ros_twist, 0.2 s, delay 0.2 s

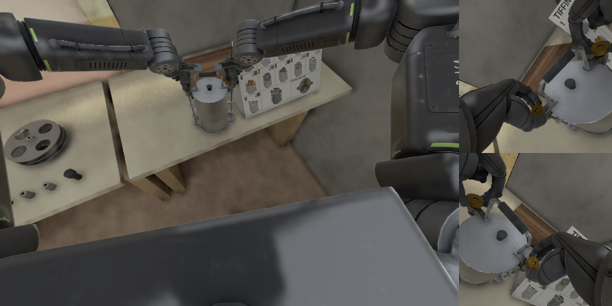R 595 -104 206, -2 0 -100, 99 11 -2, 18, tips 11 24 104, 20 55 105, 6 55 105, -8 34 52, -17 33 47. L 601 53 206, -1 1 -100, -99 13 1, 18, tips 14 -25 104, 20 -55 105, 5 -55 105, -8 -34 53, -18 -33 48. Base. Camera 117 -12 616, 45 -8 -89, -17 -98 0

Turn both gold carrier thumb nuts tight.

right_twist: {linear: {x: -0.003, y: 0.000, z: 0.000}, angular: {x: -0.04, y: -0.01, z: -0.55}}
right_gripper: {position: 0.002}
right_thumb: {thumb_x: 0.000, thumb_y: 0.000, thumb_z: 0.000}
right_index: {index_x: 0.000, index_y: 0.000, index_z: 0.000}
right_middle: {middle_x: 0.000, middle_y: 0.000, middle_z: 0.000}
right_ring: {ring_x: 0.000, ring_y: 0.000, ring_z: -0.006}
right_little: {little_x: -0.001, little_y: 0.000, little_z: -0.006}
left_twist: {linear: {x: -0.001, y: 0.003, z: -0.001}, angular: {x: -0.04, y: -0.01, z: -0.57}}
left_gripper: {position: 0.002}
left_thumb: {thumb_x: 0.000, thumb_y: 0.000, thumb_z: 0.000}
left_index: {index_x: 0.000, index_y: 0.000, index_z: 0.000}
left_middle: {middle_x: 0.001, middle_y: 0.005, middle_z: -0.003}
left_ring: {ring_x: 0.003, ring_y: 0.000, ring_z: -0.006}
left_little: {little_x: -0.001, little_y: 0.000, little_z: -0.006}
cmd_vel: {linear: {x: 0.000, y: 0.000}, angular: {z: 0.00}}
